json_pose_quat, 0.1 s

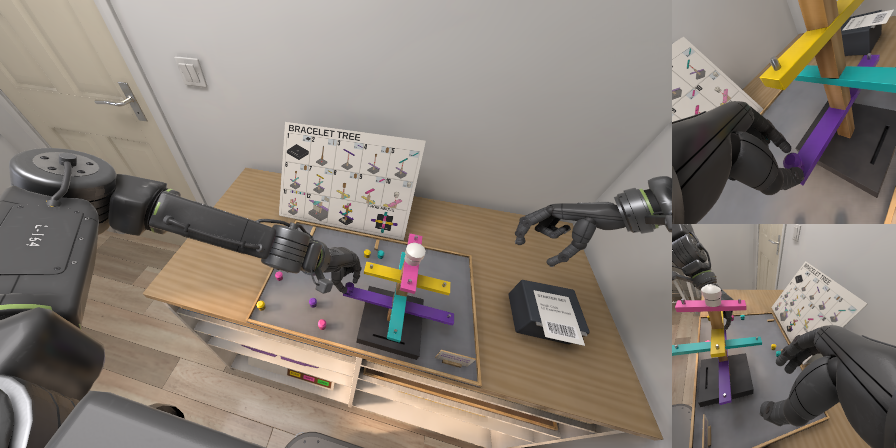R 493 -240 298, -38 32 -87, 65 76 0, 41, tips 12 12 104, 20 66 105, 6 66 105, -8 34 55, -18 33 50. L 437 71 142, -11 -23 -97, -85 52 -3, 11, tips 13 -23 104, 13 -56 106, 6 -38 53, -9 -35 47, -18 -35 43. Base. Camera 131 20 674, 65 17 -74, 26 -97 0
{"right": {"position": [0.493, -0.240, 0.298], "rotation": [0.240, -0.332, -0.908, -0.090], "gripper": 0.041, "thumb": [0.012, 0.012, 0.104], "index": [0.020, 0.066, 0.105], "middle": [0.006, 0.066, 0.105], "ring": [-0.008, 0.034, 0.055], "little": [-0.018, 0.033, 0.050]}, "left": {"position": [0.437, 0.071, 0.142], "rotation": [0.106, 0.485, -0.865, 0.075], "gripper": 0.011, "thumb": [0.013, -0.023, 0.104], "index": [0.013, -0.056, 0.106], "middle": [0.006, -0.038, 0.053], "ring": [-0.009, -0.035, 0.047], "little": [-0.018, -0.035, 0.043]}, "base": [0.000, 0.000, 0.000]}

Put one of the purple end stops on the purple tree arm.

{"right": {"middle": [0.005, 0.067, 0.105], "little": [-0.017, 0.033, 0.050]}, "left": {"position": [0.437, 0.070, 0.149], "gripper": 0.004, "thumb": [0.013, -0.028, 0.104], "index": [0.013, -0.050, 0.106], "middle": [0.006, -0.037, 0.063], "ring": [-0.009, -0.033, 0.055], "little": [-0.017, -0.033, 0.050]}}
